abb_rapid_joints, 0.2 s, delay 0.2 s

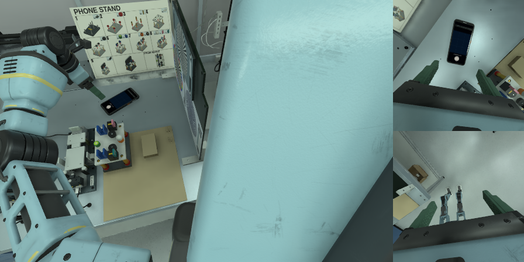R joints 116 40 -63 115 -72 115 -100, 393 -179 313, 0 0 -100, 0 -100 0, 110. L joints 88 56 -46 54 75 -94 -48, 568 567 132, 16 -14 -98, -64 -77 1, 90. Torso joints 456. Base. Camera 144 154 655, 50 3 -87, 12 -99 4
T_ROB_R: MoveAbsJ [115.6,39.5,-62.9,114.6,-72.3,115.5,-99.8], vmax, fine, tool0;
T_ROB_R: g_MoveTo 110.0;
T_ROB_L: MoveAbsJ [88.0,56.4,-46.2,53.8,74.6,-94.2,-48.5], vmax, fine, tool0;
T_ROB_L: g_MoveTo 89.9;
Set_torso [455.8];
Set_base [0.0,0.0,0.0];

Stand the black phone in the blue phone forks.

T_ROB_R: MoveAbsJ [115.6,39.6,-62.9,114.7,-72.3,115.5,-99.7], vmax, fine, tool0;
T_ROB_L: MoveAbsJ [80.5,54.6,-45.9,51.0,74.5,-86.0,-50.9], vmax, fine, tool0;
Set_base [0.0,0.1,0.0];
